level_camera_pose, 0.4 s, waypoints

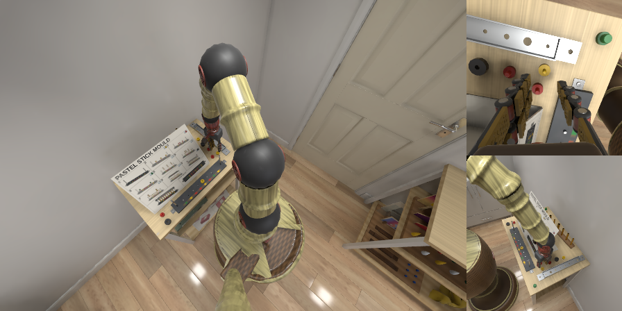R -106 870 563, 0 100 -2, 89 -1 -46, 39. Base. Camera 1754, 0 86 50, 100 0 0
R473717391500600498589499454039 B500500500

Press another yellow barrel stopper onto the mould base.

R475724393500600499590500455039
